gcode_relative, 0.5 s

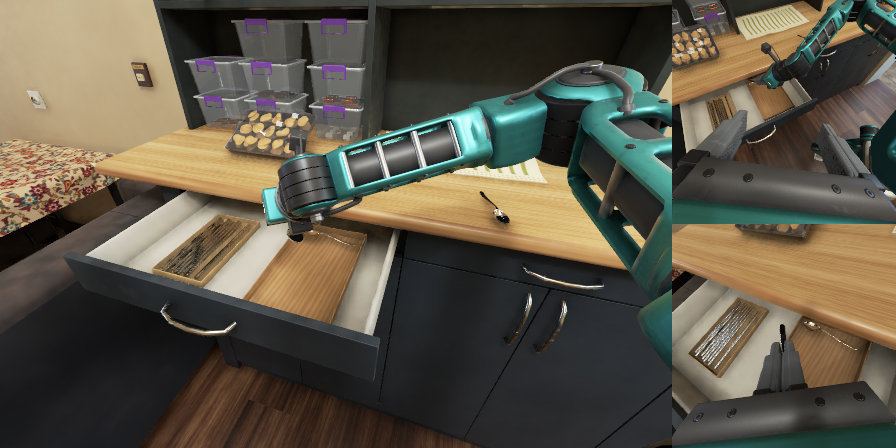R 572 -170 947, 76 -9 -64, -13 -99 -1, 5. L 382 96 1194, 22 -75 -63, -97 -17 -14, 94. Camera 119 -40 1242, 74 -37 -57, -45 -89 0

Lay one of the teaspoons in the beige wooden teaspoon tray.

T1 G91 G1 X13.3 Y-10.5 Z-68.8 A-0.4 B1.2 C-15.2 S0.0
T2 G91 G1 X0.0 Y0.1 Z0.0
